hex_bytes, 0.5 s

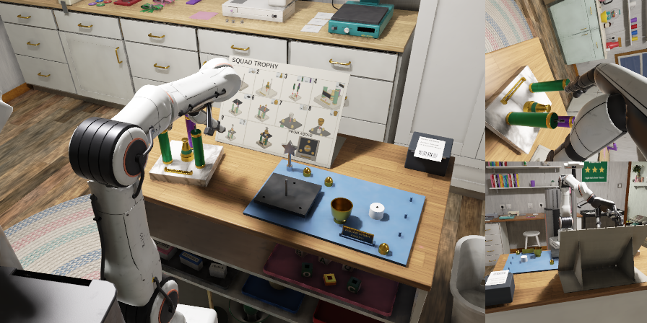R -177 683 1113, 13 82 56, -97 -2 25, 136, tips 21 -15 175, 34 147 178, 9 149 178, -14 57 94, -30 56 84. Base. Camera 1650, -3 59 80, 100 5 0

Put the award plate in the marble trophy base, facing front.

68162C6408C491BA223717FF8B88117FD6F98058006F47FF800800800800800800800800800
